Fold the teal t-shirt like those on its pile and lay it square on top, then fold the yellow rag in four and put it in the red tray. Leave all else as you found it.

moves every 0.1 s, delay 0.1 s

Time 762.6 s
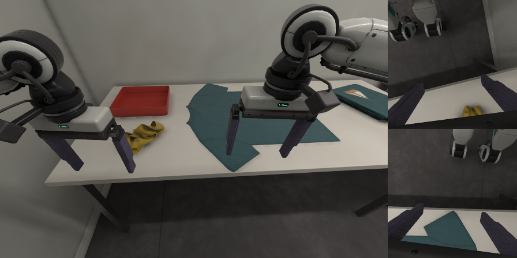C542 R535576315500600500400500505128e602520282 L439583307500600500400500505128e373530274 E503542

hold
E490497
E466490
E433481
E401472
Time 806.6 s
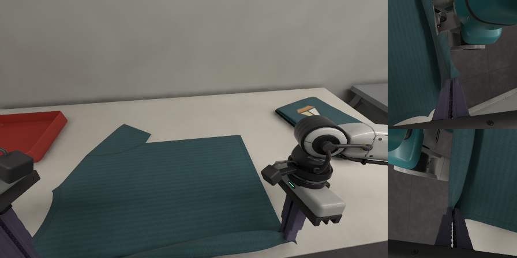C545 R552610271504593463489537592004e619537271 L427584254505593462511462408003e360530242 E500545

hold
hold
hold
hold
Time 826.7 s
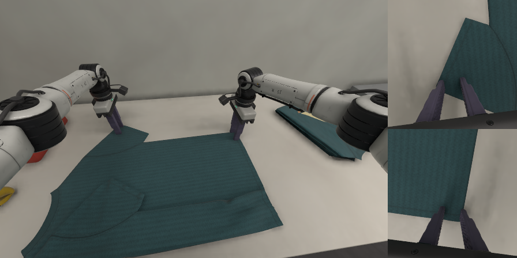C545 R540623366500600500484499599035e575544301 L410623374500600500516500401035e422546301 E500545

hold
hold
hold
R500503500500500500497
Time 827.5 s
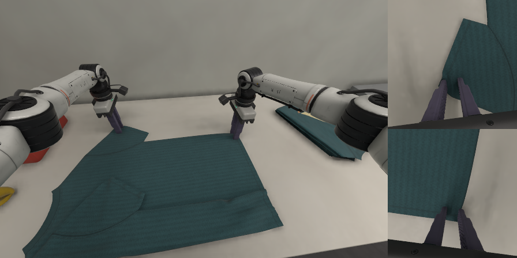C545 R540624366500600500484500599025e575544301 L410624374500600500516500401024e418545301 E500545

R500503497e504499498 L500504496e485499495
R501503497500500500494 L500504496500500500494
R501503496 L500504496
R501503496500500500496 L500504495499499500496
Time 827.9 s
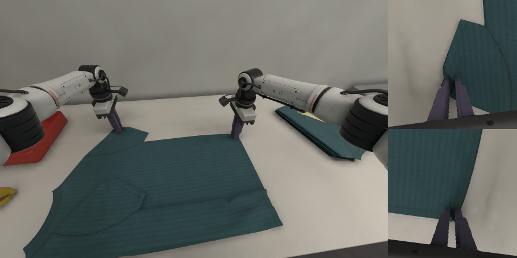C545 R540624364500600500484500599012e577544300 L410624373500600501516501401013e411544299 E500545

R501503497 L500504495
R501503497 L500504496499500500495
R501503496 L500504496
R501503496 L500504495
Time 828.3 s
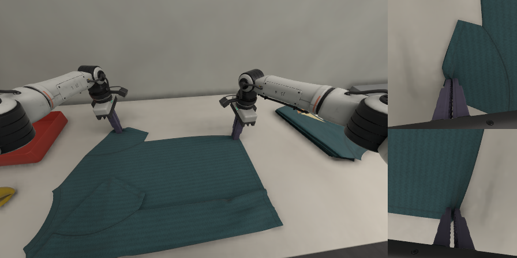C545 R540624363500600501484499599007e579543300 L410624372500600501517501401003e409543298 E500545

R501503496 L500504495
L500504496
hold
hold
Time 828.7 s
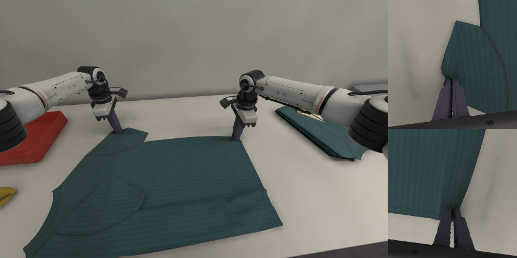C545 R540624362500600501484499599007e580543299 L411624371500600501517501401003e406543297 E500545

hold
R501500499502500500500 L500496497503500501500
R501497499505500500500 L500487494506500501500
R501492497507500501500 L501473490508500501500
R500487496507500501500 L502462487509500501500
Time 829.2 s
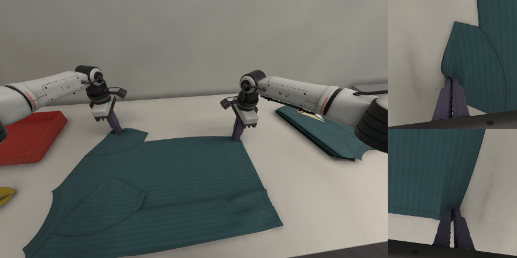C545 R541623362500600505484495598007e585542297 L411620369499600507517507402003e394537291 E500545

R501484494507500501500 L503456483508500500500
R500484494507500501500 L503455481507500500500
R501486494506500501500 L503459479508500501500
R501488493506500501500 L504464478508500501500
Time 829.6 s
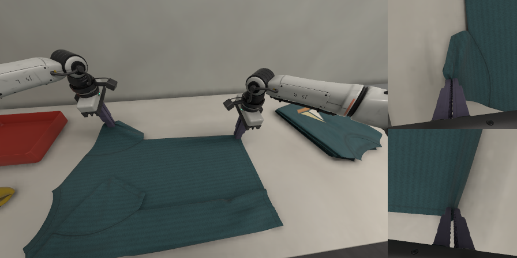C545 R541616359498599516484484597007e594538294 L412601362497598521517521404003e380528279 E500545

R501490492507500501500 L504471475506500500500
R502492491507500501500 L504477472503500500500
R502493489507500501500 L505480469503500501500
R502493488507500501500 L506480465503500501500
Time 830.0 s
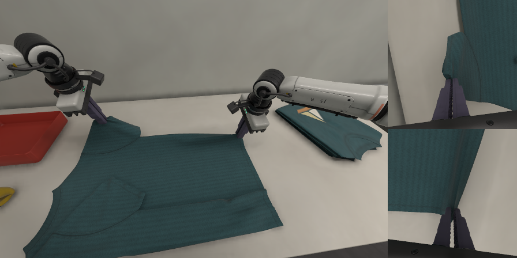C545 R541612356497596527484473595007e602536289 L414589350496596529516530406003e372525268 E500545

R502494487507500501500 L506482462503500500500
R502495487507500501500 L506486461503500500500
R503497487507500500500 L506490462503501500500
R503498488507500500500 L506494463502500500500
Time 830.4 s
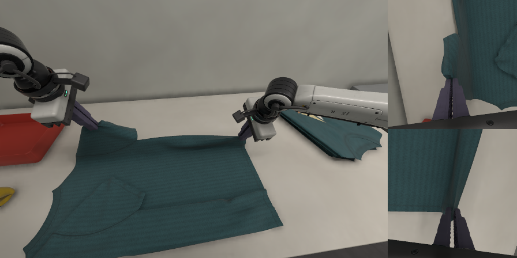C545 R543609349495592539485461591007e608536283 L417581332496593536516537408003e365526256 E500545

R502499490506500501500 L506499464498500500500
R502501490506500501500 L506504464494500500500
R502503491506500501500 L506509463492500499500e496499489
R502504491506500501500 L505512462492500499500
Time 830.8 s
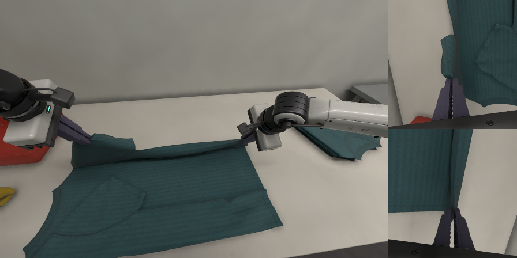C545 R543609345494588547485453587007e613538278 L419582318496594533516533407003e362526250 E500545

R502505491506500500500 L506514464493500499500
R501505492506500500500 L506517465493500500500
R501506493506500501500 L505519469492500500500
R501506493506500501500 L504521472492500499500
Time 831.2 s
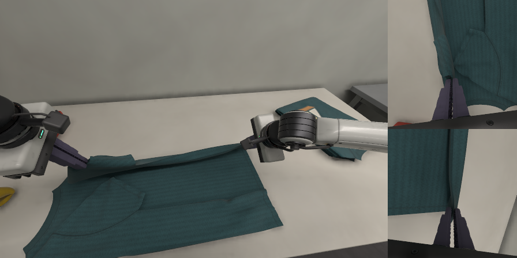C545 R544611342494583555485445582007e616540275 L422588302497597523516523404003e361529246 E500545

R501508493505500501500 L504527475494500499500
R501509494505500501500e503504495 L503534478496500499500
R501511494505500500495e503505496 L503540481496500499500
R500510494504500500500 L503543483496500499500
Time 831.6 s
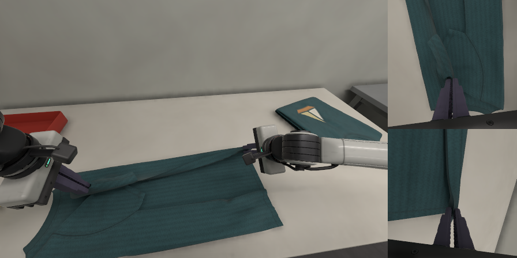C545 R544615339492578562486438577007e618543272 L423602292498599514517514403003e360532244 E500545

R501510496504500501500 L502536486496500500500
R501507498504500501500 L502525490497501500500
R500503499503500500500 L501513495
L500504499499500499500
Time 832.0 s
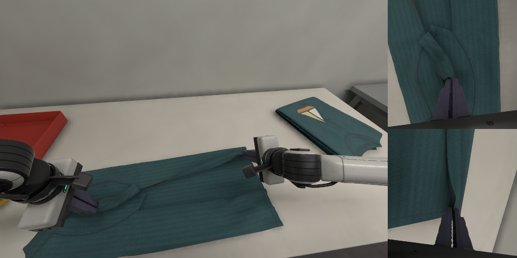C545 R545618337492575566487433573004e618546270 L425616286499600509516509402003e360535245 E500545

hold
hold
L500500500
hold
hold
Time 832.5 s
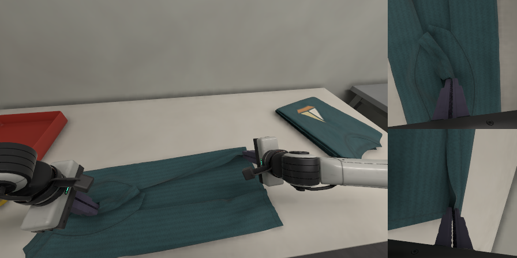C545 R545618337492574566487433573004e618546271 L425616286499600509517509402003e360535245 E500545

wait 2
R500501500498500500500 L500502502498500500500
R500502500496500500500 L499505505495500500500
R500502501495500499500 L499506506494500500500
R500502500495500499510 L500505505495500499512
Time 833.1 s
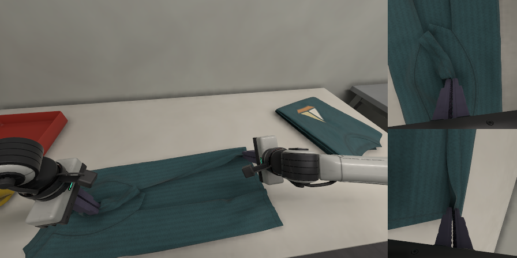C545 R544619337492578563486437576004e618545272 L424618288499600503517503401003e361535248 E500545

R500502500493500499505e499498503 L500503503497500499500e502496507
R500501500490500499511e496493507 L500501501499500500527
R500502499489500499500 L500499501
R500501499489500499500 L500498500500501500504
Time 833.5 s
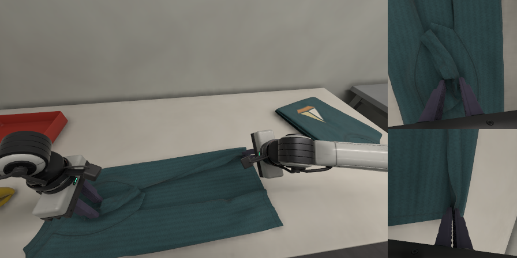C545 R545620337494585552485448584008e616542274 L424618289500600500517500401030e362534250 E500545

R501501497488500498500 L500495501500506500500
R501502495486500498500 L501491501500511500505
R501502494486500498500 L502487502500513500500
R501502492486500499500 L502485503500513500505
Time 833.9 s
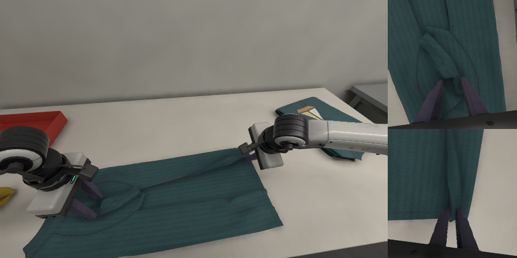C545 R545620335496594534484466593015e613540279 L425614289500600500503500400039e362533250 E500545

R501502491487500499500e492492509 L503486505500513500500
R501501491487500498500e492493509 L503490505500514500500
R501500490490500498500 L503495505500515500500
R501501488493500499500 L503499506500516500505
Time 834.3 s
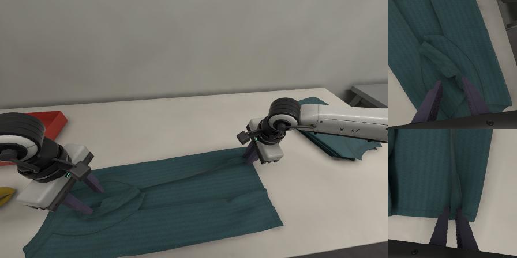C545 R545621331498599516484484597015e609537282 L426610291500600500482500402044e363532252 E500545

R502501487494500500500 L503501506500517500500
R503500486494500500500 L503501508500517500500
R503501485494500499500 L503502509500517500500
R503501484494500499500 L503502509500517500505
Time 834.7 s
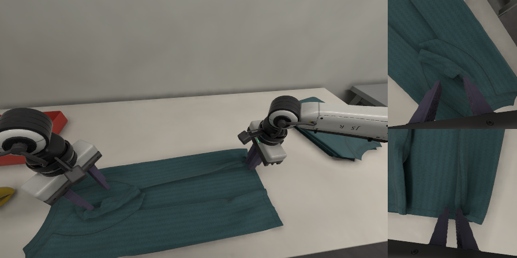C545 R546621325499600507483492598015e610537282 L427610295500600500457500410049e364532256 E500545

R502500484494500499500 L503502509500516500500e503496508
R502499486495500499505 L503503509500516500500e503496508
R499496487 L503503509500517500500e505498509
R497491488499500500510 L503503508500517500505
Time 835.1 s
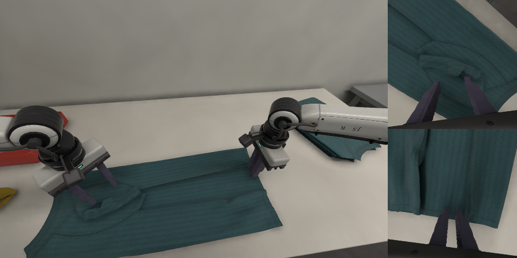C545 R547620318500600501483499599017e610537281 L429612299500600500433500426060e366531259 E500545

R495484489 L502501507500517500500
R493481490499500500505 L502501505500517500503
R493484492 L501501503500516500500
R495488495 L501501503500515500500
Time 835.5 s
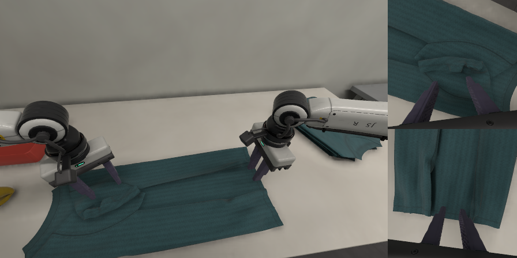C545 R544613314500600500483500599030e611534281 L429612301500600500418500443062e367531262 E500545

R497494497 L501500502500510500500
R499499499500500500500
R500500500 L500500500
hold
L499501500500499500505
L498504499
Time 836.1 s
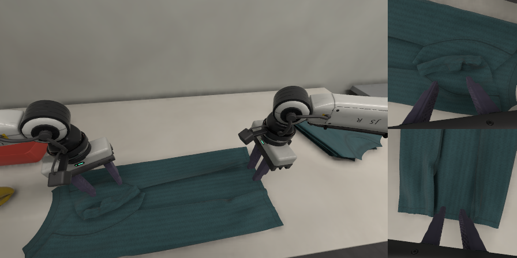C545 R544611313500600500483500599030e611534281 L430612301500600500413500450062e367531262 E500545

L497508499500500500510
L496512499
L495514499500500500512
L496513498
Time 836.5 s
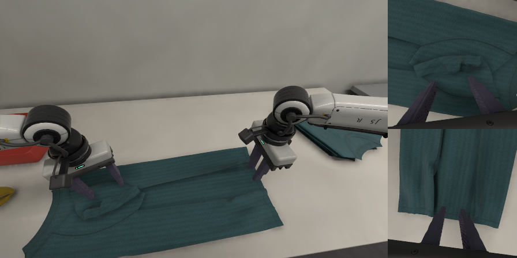C545 R544611313500600500483500599030e611534281 L428616301500600500413500450078e367533261 E500545

L497510498
L499505496499500499500
L502501494497500498500
L505500491496500498500
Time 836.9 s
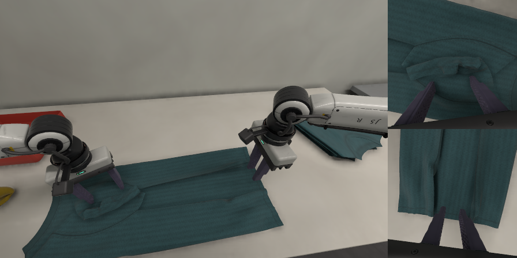C545 R544611313500600500483500599030e611534281 L427619300501600498413500450078e366534260 E500545

L506500488496500498500
L507500486496500497500
L508500485496500497500
L508499485496500498500e500498500
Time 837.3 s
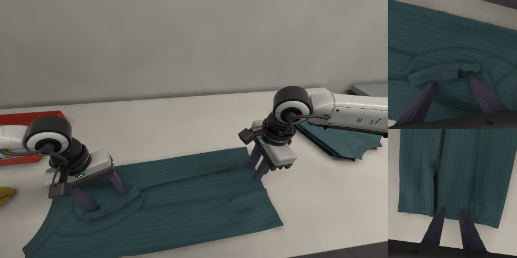C545 R544611313500600500483500599030e611534281 L430619294505600492413500450078e366534259 E500545

L508499485496500498500e500498500
L508500485495500497500e501499500
L507501484495500497500
L508500485495500498500
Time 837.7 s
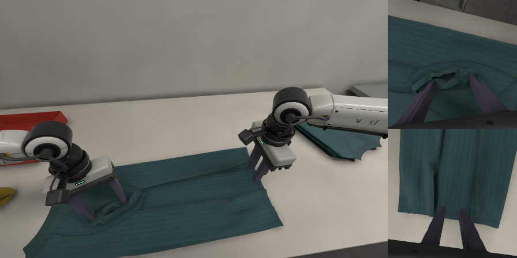C545 R544612313500600500483500599030e611534281 L433620288508599486413500450078e366534259 E500545

L508499483495500498500
L508500483495500497500
L508500484495500497500
L508500486495500497500
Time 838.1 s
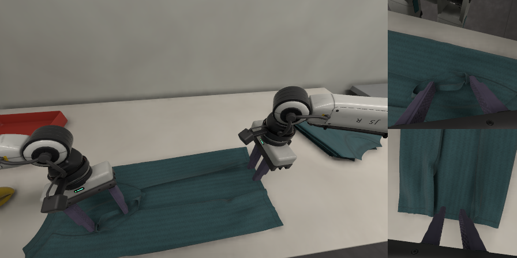C545 R544612313500600500483500599030e611534281 L437620280512597479413500450078e366535259 E500545

L507500487495500497500
L505500490495500497500
L503499493496500497500
L501495497
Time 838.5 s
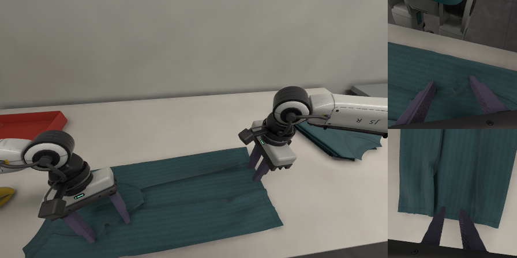C545 R544612313500600500483500599030e611534281 L440619275516595472413500450078e366536259 E500545

L498490500499500500500
L496486501
L495483500
L495484500
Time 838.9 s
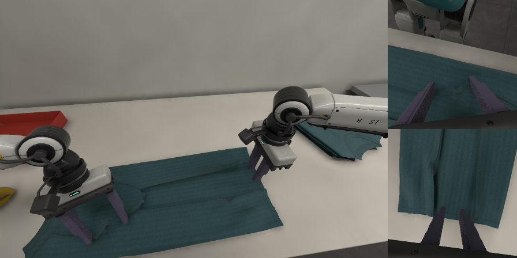C545 R544612313500600500483500599030e611534281 L439615275517594470413500450078e364534257 E500545

L496489500
L498494500
hold
hold
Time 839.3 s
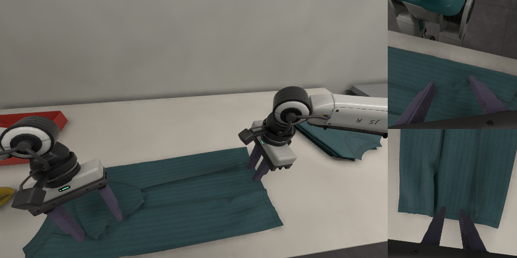C545 R544612313500600500483500599030e611534281 L437610275517594470413500450078e364533255 E500545

hold
R500500500501500498509 L498501502502494504504
R499500500501500496517 L496501503504488508509
R498500499501500495500 L494501503505486510500
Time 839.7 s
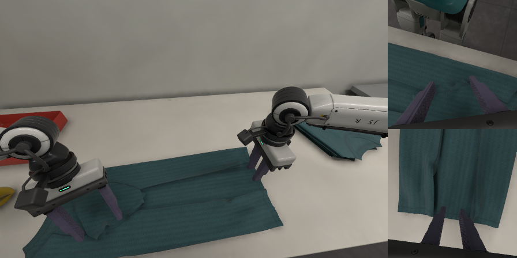C545 R543612313503600501483500599038e609533282 L437611276513596475418496443081e364533255 E500545

R496500499501500495518 L491501504505487510511
R494500499501500495500 L489501506505487510500e500494501
R493500499501500494509 L487501507504486510504
R493501499501500494500 L485502507504486510500
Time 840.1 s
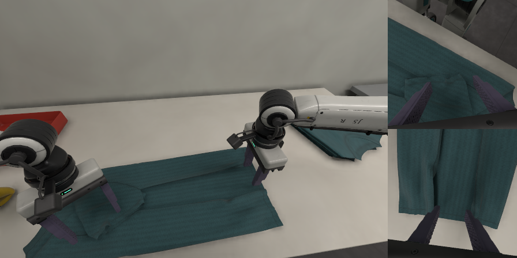C545 R541612313511599502483500599065e604533287 L432612278503599483433489426096e364532256 E500545

R492501498501500495509 L484502507505487510505
R490501498501500496500 L483501507505487510500
R490501498501499495509 L482501507505487510504
R489501498500499495500 L481502507505487510500
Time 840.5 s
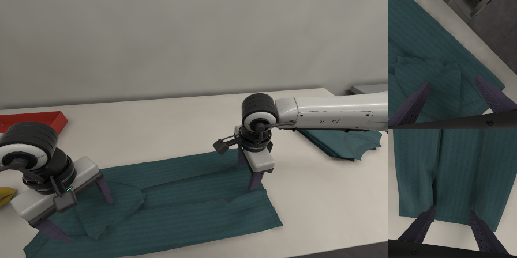C545 R537613312519598504483499599083e596532292 L424612281491599490452486414105e364532256 E500545

R489501498500500495509 L481502507505486510505
R490502497501500495500 L481502507504486510500
R490502497501500495509 L482502507504487510504
R490502498501500495500e480497509 L483502507505487510500
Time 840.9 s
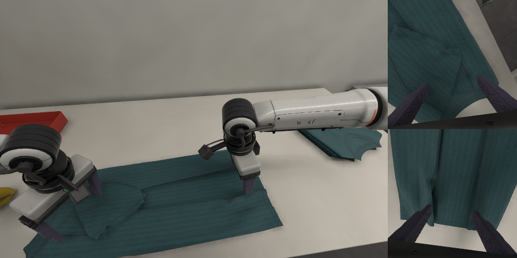C545 R533613311526596505483500598101e588533297 L416613284478597493473487405114e365532257 E500545

R491502498501500495509 L483502506505487510505
R492501499501500495500 L484502505505487510500
R493502498501500495509 L486502505505487510504e508497513
R494502498501500495500 L488502504505487510500
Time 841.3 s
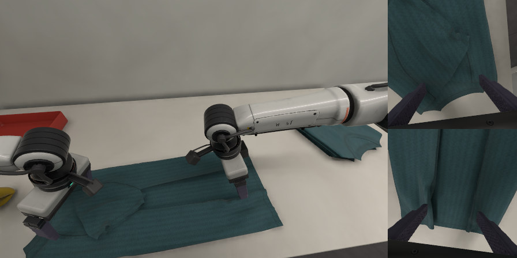C545 R529614310534594506483500599119e579532300 L409614287464593494495491401123e367532261 E500545

R495502499501499495509 L490502503505486510505
R497502500501499495500 L492502501504486510500
R499503500500500495500 L495503501504488510500
R500506500 L497506500503493506500
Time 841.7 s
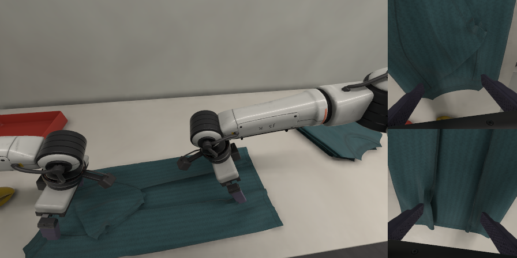C545 R528615310541591507482500598128e572532302 L406615287452587491516499401128e371532269 E500545

R500510500 L499509500
R500513500 L500512500
R499514500 L500514500
R500512500 L500512500
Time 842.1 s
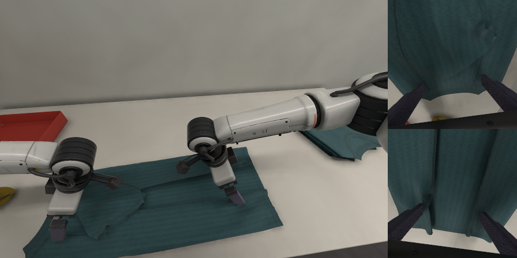C545 R528620310541591507482501598128e571535302 L405620287451587491518500402128e372534270 E500545

R500509500 L501509500
R500505500 L501505500500500500500
L500502500
hold
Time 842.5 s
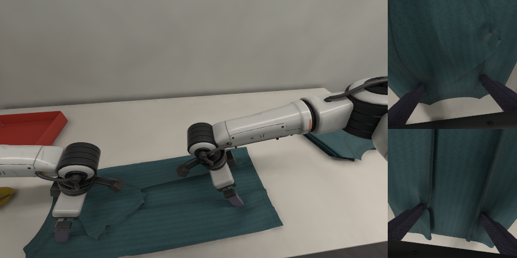C545 R528622310541591507482500598128e571537302 L405622288450586491518500402128e373536271 E500545

R500501500500500500500
R500501499 L500502501
R501502496500502500500 L500502506500502499500
R503502493500504500500 L500502511500504499500
R503501490500505500500 L500502515500505500500
